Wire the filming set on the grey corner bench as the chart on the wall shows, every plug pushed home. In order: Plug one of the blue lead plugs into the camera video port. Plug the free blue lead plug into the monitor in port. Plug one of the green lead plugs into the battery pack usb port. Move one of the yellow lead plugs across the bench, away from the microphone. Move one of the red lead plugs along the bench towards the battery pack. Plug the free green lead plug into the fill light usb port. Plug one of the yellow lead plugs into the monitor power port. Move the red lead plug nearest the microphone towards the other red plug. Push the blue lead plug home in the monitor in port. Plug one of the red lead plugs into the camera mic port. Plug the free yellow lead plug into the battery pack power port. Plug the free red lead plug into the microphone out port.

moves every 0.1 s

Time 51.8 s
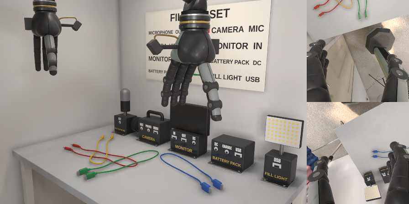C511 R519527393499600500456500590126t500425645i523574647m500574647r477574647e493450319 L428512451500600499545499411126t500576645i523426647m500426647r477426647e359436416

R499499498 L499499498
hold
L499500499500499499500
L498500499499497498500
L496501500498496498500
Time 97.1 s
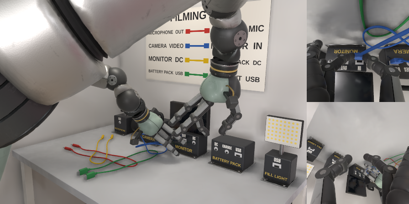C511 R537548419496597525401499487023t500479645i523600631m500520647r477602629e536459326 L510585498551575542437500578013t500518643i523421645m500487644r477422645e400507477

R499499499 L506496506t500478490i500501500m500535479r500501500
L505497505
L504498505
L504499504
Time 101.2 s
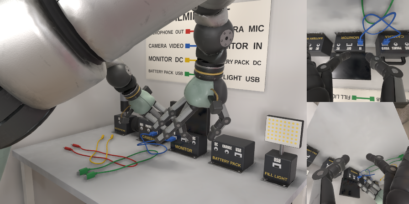C511 R527549408496597525401499487035t500473645i523600631m500526647r477602629e537460316 L501564489549577541437499577031t500526645i523401632m500478646r477400632e394496478

Re498497503 L460493468494498507500t500498500i500497497m500501500r500497497
L457499467493498508500t500497500i500499499m500504500r500499499e489483500
L455502466492498509500t500490497i500503503m500513495r500503502e490476498
L454504465492497509500t500501501i500498499m500496501r500499499e491468495
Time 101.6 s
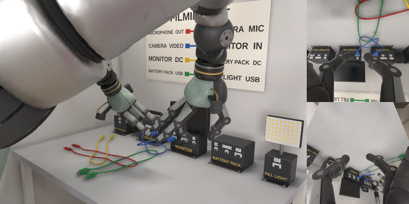C511 R526548408496597525401499487035t500473645i523600631m500526647r477602629e536459316 L483563475540585534435500576017t500520643i523399630m500486644r477399630e388488478

L455503465492497509500m500493502e490464493
L455504465492498509500e490465491
L455505466492498509500e491472492
L458506468492498509500e492486496
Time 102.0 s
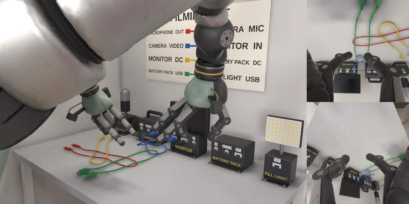C511 R527548408496597525401499487035t500473645i523600631m500526647r477602629e536459316 L464564460529592526433500574025t500522645i523398630m500480646r477398630e383473475

R499499500 L464512473493498508500e495499500
L471519478495498506500e499508503
L480525485496499504500e502512504
L487531490497499503500
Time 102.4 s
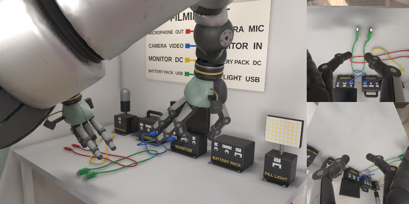C511 R526548408496597525401499487035t500473645i523600631m500526647r477602629e536459317 L451572450520596519431500573025t500523645i523398630m500480646r477398630e381475476

L494536495
L498536498
L499523499
hold
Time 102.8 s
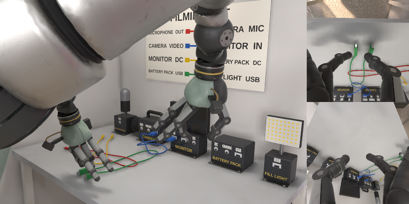C511 R527548408496597525401499487035t500473645i523600631m500526647r477602629e536459317 L450586449518597518431499572025t500523645i523398630m500480646r477398630e385484478

hold
hold
hold
hold
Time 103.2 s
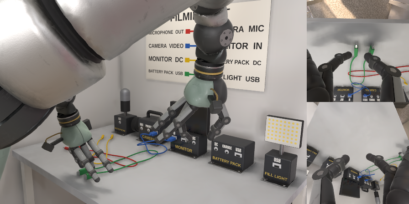C511 R526548408496597525401499487035t500473645i523600631m500526647r477602629e536459317 L450586449518597518431500572025t500523645i523398630m500480646r477398630e385484478

hold
R499499500 L500500500
hold
hold
